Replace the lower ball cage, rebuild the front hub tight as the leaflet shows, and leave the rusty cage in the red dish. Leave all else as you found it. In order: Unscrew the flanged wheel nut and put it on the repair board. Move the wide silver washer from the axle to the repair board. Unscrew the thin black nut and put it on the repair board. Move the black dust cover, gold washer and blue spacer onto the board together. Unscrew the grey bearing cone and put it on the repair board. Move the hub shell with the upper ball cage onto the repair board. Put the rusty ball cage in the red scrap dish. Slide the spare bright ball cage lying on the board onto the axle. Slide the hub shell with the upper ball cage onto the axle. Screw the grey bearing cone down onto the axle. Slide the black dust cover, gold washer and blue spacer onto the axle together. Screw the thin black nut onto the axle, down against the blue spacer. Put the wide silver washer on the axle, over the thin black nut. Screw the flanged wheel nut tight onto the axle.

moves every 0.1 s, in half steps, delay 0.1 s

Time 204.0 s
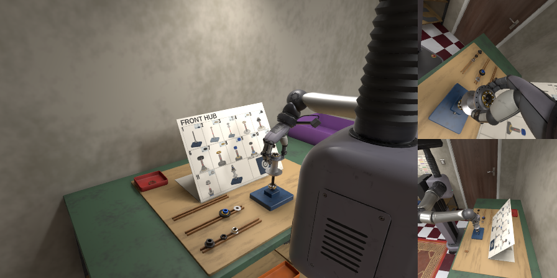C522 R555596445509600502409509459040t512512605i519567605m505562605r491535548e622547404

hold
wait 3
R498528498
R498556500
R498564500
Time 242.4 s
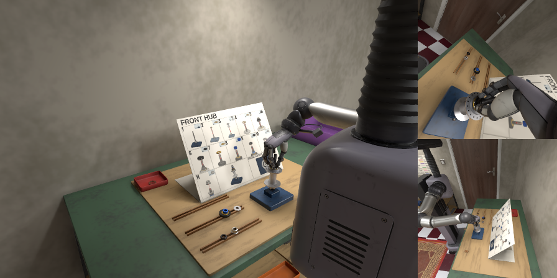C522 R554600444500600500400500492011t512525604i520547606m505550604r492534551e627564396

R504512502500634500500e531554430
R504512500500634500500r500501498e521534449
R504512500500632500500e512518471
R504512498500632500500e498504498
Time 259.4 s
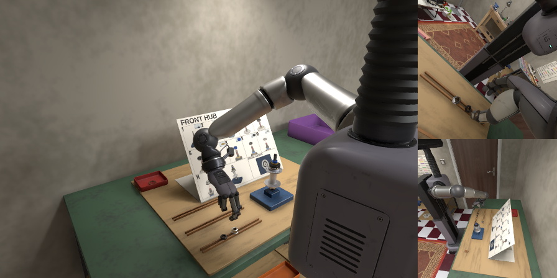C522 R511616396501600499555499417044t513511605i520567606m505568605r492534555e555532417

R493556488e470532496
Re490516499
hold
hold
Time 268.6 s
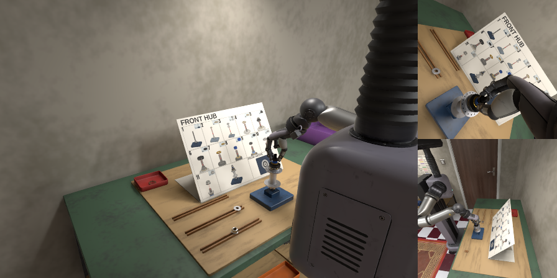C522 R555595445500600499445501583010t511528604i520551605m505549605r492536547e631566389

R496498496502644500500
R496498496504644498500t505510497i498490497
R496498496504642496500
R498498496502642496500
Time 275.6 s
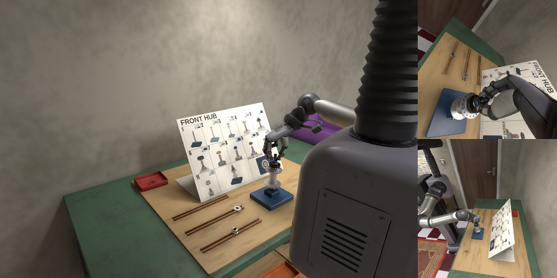C522 R554595445501600500402501517010t511526604i521549605m505549605r492535547e629566393

R500498496502644500500e519524461
R500498496502644502500
R498498496504642502500
R496498496504642500500
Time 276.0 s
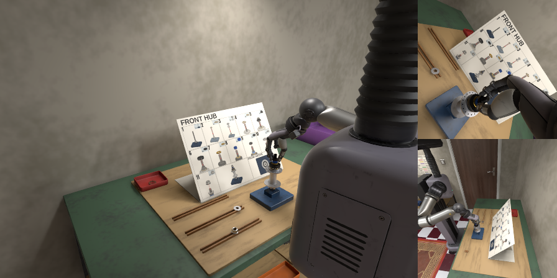C522 R555595445500600499446501584010t512527604i521550606m505549605r492536547e631567389

R496498496502642500500
R496498496502644500500
R496498496504644498500
R498498498504644496500e388328591
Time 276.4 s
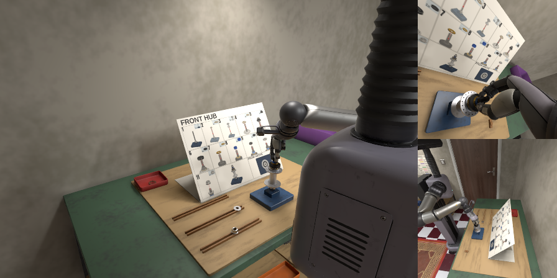C522 R555595444499600498526502597010t512527604i521550606m505549605r492536547e622550403

R498496498502644494500i497490496
R498496500502644496500
R498498498502638496500
R496498498502600498500e421454521
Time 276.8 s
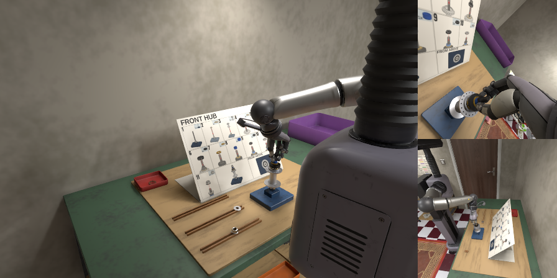C522 R555595444500600500589500546010t513526604i520550605m505548605r492536547e603529414

R496496498500556498500
hold
hold
hold
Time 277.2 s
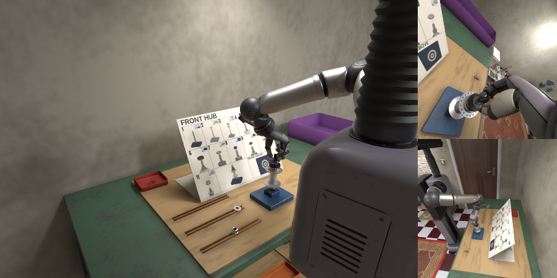C522 R554595444500600499597500523010t513527604i520550605m505548605r492536547e597525415

hold
R498498500t501507498i499495499m500497499
R498498500502492500500t500501500i500499500m500499500e500488496
R498498500502454500500t500499500i500501500m500501500e521488489
R500498500500412500500t500497500i500502500m500503500
R500498500500380500500t500496500i500504500m500504500e592536470
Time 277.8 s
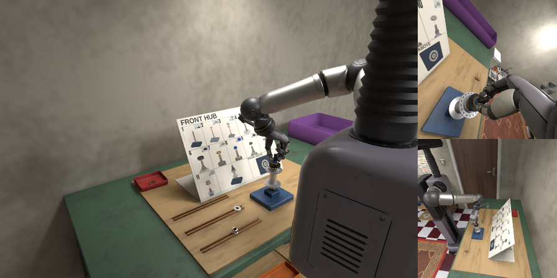C522 R554595444500600500593500536013t513525604i520552606m505550606r492536547e600524414

R500498498500368500500t500494500i500506500m500508500r500499502e621590460
R496500496500374500500m500508499r500499504
R492500494500384500500t500499500m500505500r500498505e608694439
R490500493500388500500r500499505e583694425
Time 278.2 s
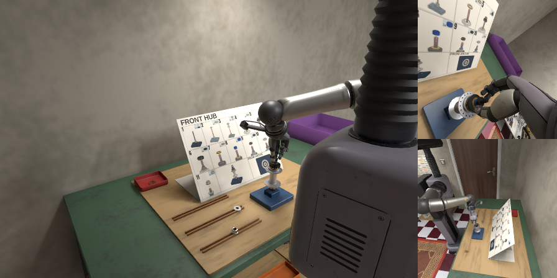C522 R555595445500600499546501589026t513520604i520557606m505558605r492535550e619544406

R498500498502382500500r500499504e564670408
R506498500504374498500r500500503
R508498501504368500500
R506498500504364500500e524556437
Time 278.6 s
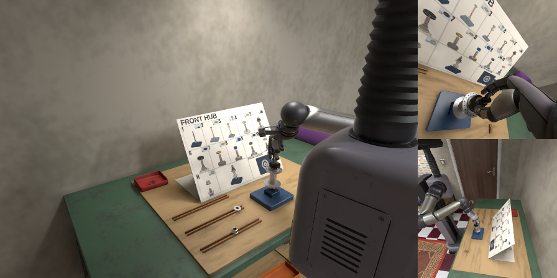C522 R554595444500600499477501597025t513521604i520558606m505559606r492534555e629568392

R502498502502362500500
R498498502502362500500e500504498
R498498502502362502500
R498498500502362502500
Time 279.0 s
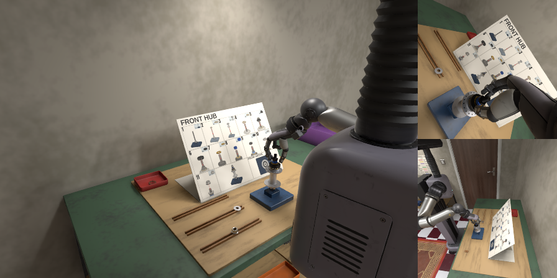C522 R555595444501600499415501552025t513521604i520558606m505559606r492534555e630570389

R498498500502362502500
R498496500500362502500
R498496500500362502500
R498496500500362502500
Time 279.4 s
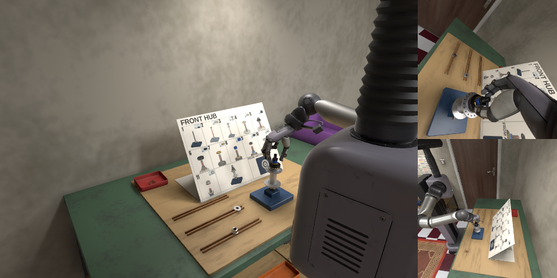C522 R555595444501600500403501474025t513521604i520558606m505559606r492534555e624555401

R498496500500362502500
R498496500500364502500
R494496498500362502500
R494498498498362502500e389452541
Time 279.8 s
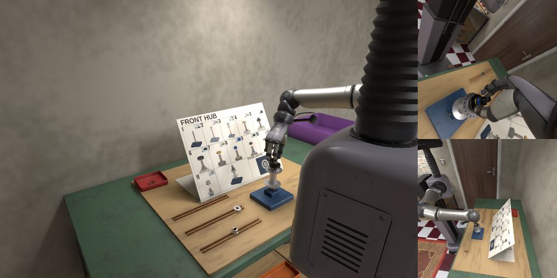C522 R555595445501600500451501413025t513521604i520558606m505559606r492534555e606532413

R494498498498362502500
R496498498498362500500
R498498496500362500500
R498498496500378500500
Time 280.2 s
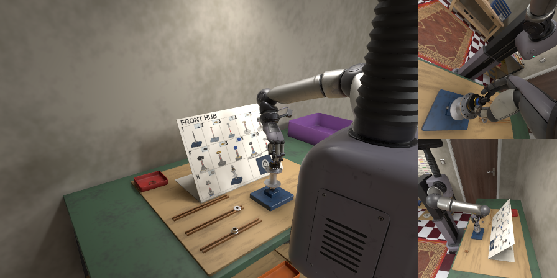C522 R554595445500600500529500404025t513521604i520558606m505559606r492534555e592527417

R500498496500420500500
hold
hold
hold
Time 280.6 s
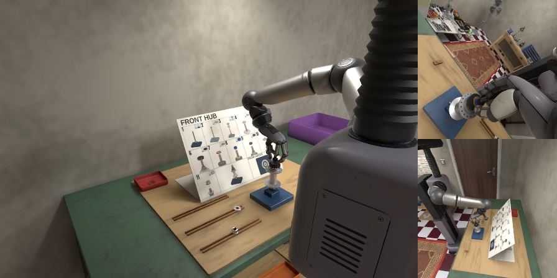C522 R554595444500600500568500426025t513521604i520558606m505559606r492534555e589525417

hold
R498498498t500502500i500496500m500497500
R498498498500498500500t500505500i500493500m500494500
Ri500493499
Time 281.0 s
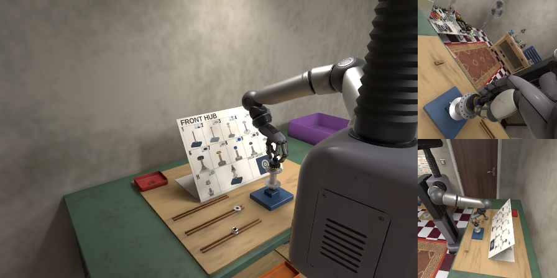C522 R554595444500600500568500427021t513522604i520555606m505556606r492534555e589525417

R500498498500500500500t500504500i500493499m500494499
Rt500499500i500494500m500494500
Ri500499500m500494500
Rt500501500i500498500m500499500
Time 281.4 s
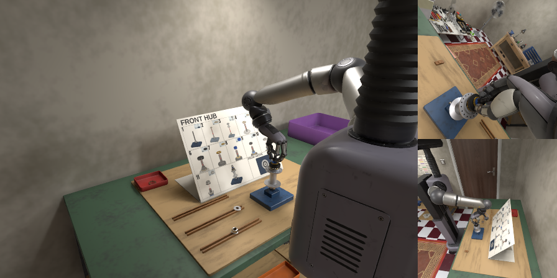C522 R554595444500600499568500427014t513523605i520550606m505550606r492534555e589525417

R498500500500504500500t501508498i499497498m500499498
R498500500500528500500t501513497i499495498m500497498r500500497
R498500498500558500500i499495498m500496498
R500498498500594500500i499494498e532520498
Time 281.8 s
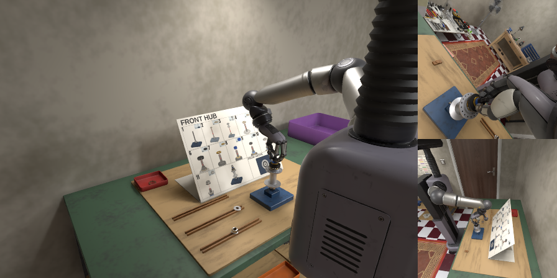C522 R554595444500600499558500418012t512526604i520550605m506550605r492534553e590526417

R500498498500618500500r500500498
R502498498500634500500r500500498
R500498498500640500500t503510497i499493498m499495498r500500498
R502498498500642500500t503511497r500500498
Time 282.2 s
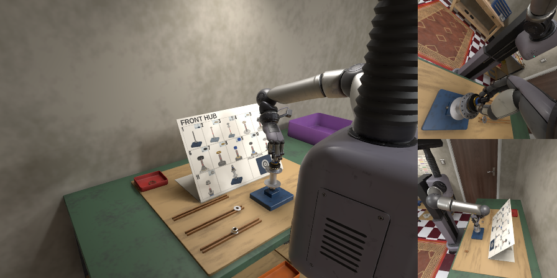C522 R554595445500600500489500401011t511526604i520550605m505550605r492534551e600530415

R502498498500642500500t504513496i498492497m499493497r500500498
R500500496500642500500i498491497r500500498
R496500496500642502500m500492496r500501498e613662423
R494500498500642502500m500490496
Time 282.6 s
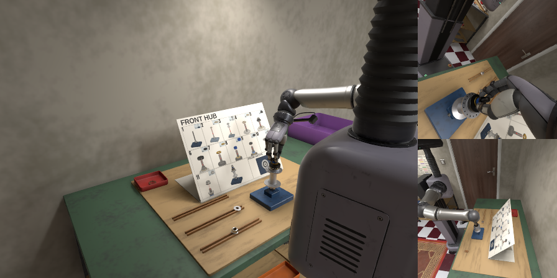C522 R555595444501600500420501440009t514528604i520548605m505551605r492534548e620546406

R498498500500644502500t500511496i499494498
R500498502502644500500
R500498502502644500500i499495498m500492496r500501499e537576424
R502498502502644502500
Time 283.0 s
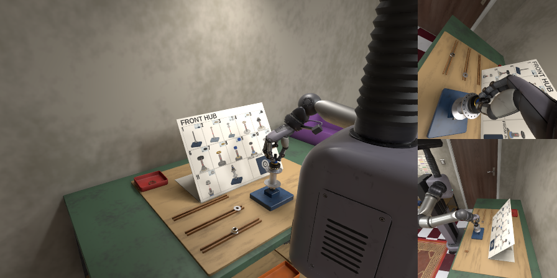C522 R554595444501600500402501519009t515528604i520547605m505550605r492535548e629566392

R502498502502644502500e514524465
R500498500502644502500
R500498500502642500500t498510497i498494498
R500498500502642500500e476454555
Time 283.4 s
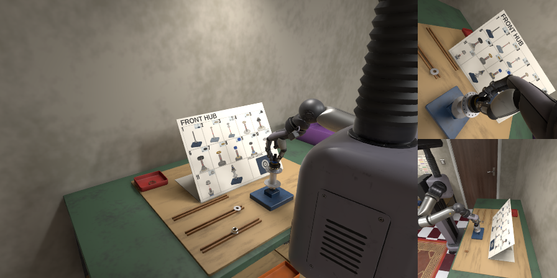C522 R554595444501600499448501585009t515528603i521548605m506551605r492536547e631567389

R500498498502642500500
R502498498502644500500
R502498498502644498500
R506498498500644496500
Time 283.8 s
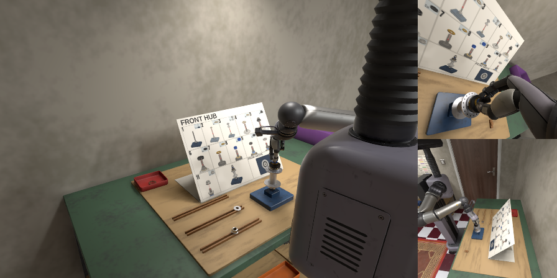C522 R554595445498600499527501596009t513528604i520547605m506551605r492536547e622550404

R506498496500646496500
R504498496500646496500
R502498494500636496500
R502496494500598496500e421456521
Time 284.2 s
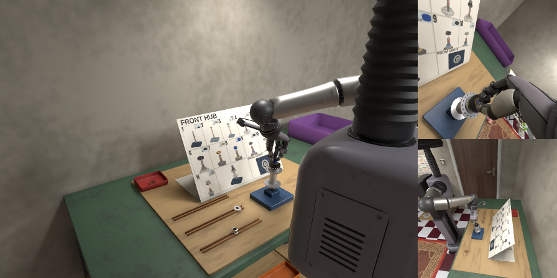C522 R554595445499600500589501545009t513527604i520547605m505550605r492536547e602528414

R501496492
hold
hold
hold
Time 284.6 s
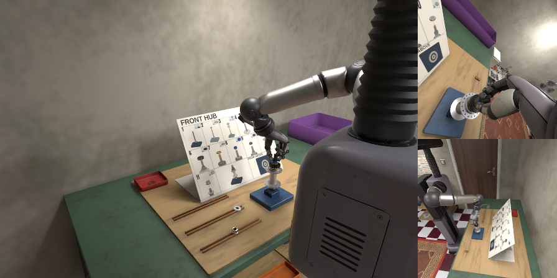C522 R554595445500600501597500524009t513527604i520547605m505551605r492536547e597525415

hold
Rt499509498i499497499m499493498
R500498494498492500500t500503499i500499499m500498499e500488496
R500498494498454500500t500499500i500501500m500501500e521488487
R502498494498408500500t500498500i500502500m500502500
R502498494500374500500t499496500i500503500m500503500e596544468
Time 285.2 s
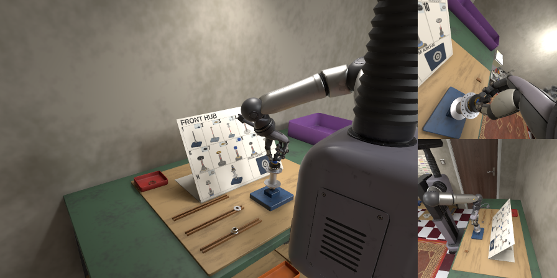C522 R554595445500600500590500543013t514525604i520549605m505552605r492536547e600524413

R502498496500362500500t499496500i500504500m500504500
R498498496500372498500t499495500i500509500m500505500r500499504
R492498494502386500500t499496500e600698438
R490500493502398500500t499499500i500505500r500500505e573686430
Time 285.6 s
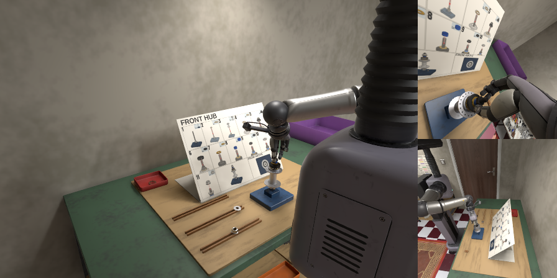C522 R554595444499600499536501593024t513520604i520557605m505557605r492535550e620545406

R498500498502392498500r500499505
R506498500502380498500
R508498501502366498500r500499503
R506498500504360500500e524558435
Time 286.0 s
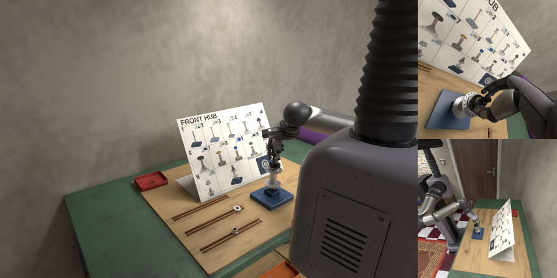C522 R554595444500600498470502595025t513520604i520558605m505558605r492534554e628568392

R502498502504358500500
R498498502502358502500e500504498
R498498502502358502500
R498496500502356502500
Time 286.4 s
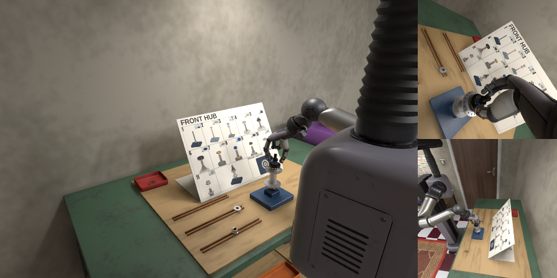C522 R555595444501600499410501543025t513520604i520558605m505558605r492534555e629570389

R498498500502356502500
R498496500500356502500
R498496500500356502500
R498496500500356502500
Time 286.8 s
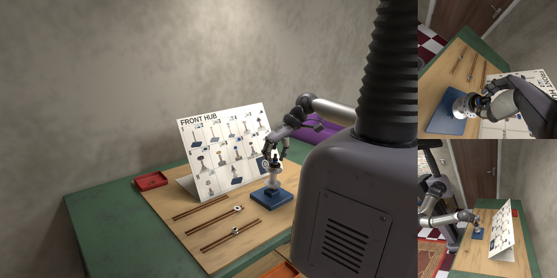C522 R555596444501600500408501461025t513520604i520558605m505558605r492534555e624554402

R500494500500358502500
R498496500500358502500
R494496498498358502500
R492498497498362502500
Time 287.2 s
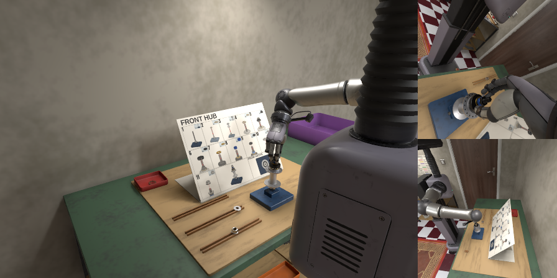C522 R555595445500600501467501406025t513520604i520558605m505558605r492534555e605531413

R494498496498398502500e428480524
R496498496498442500500
hold
hold
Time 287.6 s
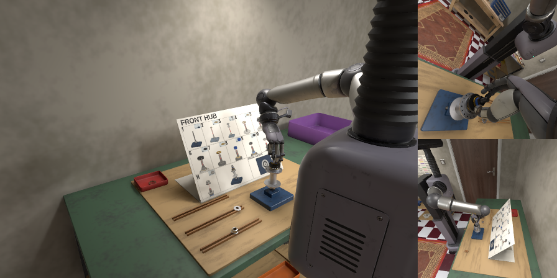C522 R554595444500600499511499401025t513520604i520558605m505558605r492534555e595528416

hold
hold
Rt500505500i499495500m500495500
R498498498
R498498498i500495500m500495500
